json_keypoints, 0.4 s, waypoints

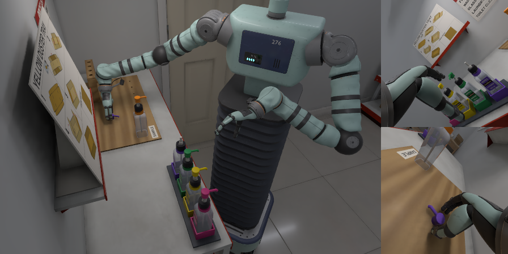R 265 -640 31, 0 1 -100, 84 54 0, 42, tips 13 11 105, 18 66 105, 4 66 106. L 335 -24 227, 48 -27 -84, -69 47 -55, 81, tips 13 10 103, 18 -86 105, 3 -89 105. Base. Camera 1042 192 879, -68 -34 -65, -46 89 1
{"right": {"points": [265.1, -640.9, 151.5, 239.0, -657.1, 31.3, 291.3, -623.3, 31.6], "thumb": [12.7, 11.3, 104.6], "index": [17.6, 65.9, 105.4], "middle": [3.6, 66.3, 105.5]}, "left": {"points": [277.5, 8.0, 327.2, 299.9, -0.9, 199.3, 369.7, -48.0, 254.4], "thumb": [12.8, 10.5, 103.2], "index": [17.6, -85.7, 105.3], "middle": [3.4, -89.5, 105.3]}, "base": [0.0, 0.0, 0.000]}

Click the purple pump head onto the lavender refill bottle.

{"right": {"points": [265.3, -640.4, 142.5, 244.5, -653.5, 22.4, 286.0, -626.7, 22.5], "thumb": [12.7, 17.5, 104.6], "index": [17.6, 58.1, 105.4], "middle": [3.7, 58.4, 105.5]}, "left": {"points": [277.5, 8.1, 327.2, 299.9, -0.9, 199.3, 369.7, -47.9, 254.4], "thumb": [12.7, 10.3, 103.3], "index": [17.7, -88.7, 104.5], "middle": [3.5, -89.8, 104.9]}}
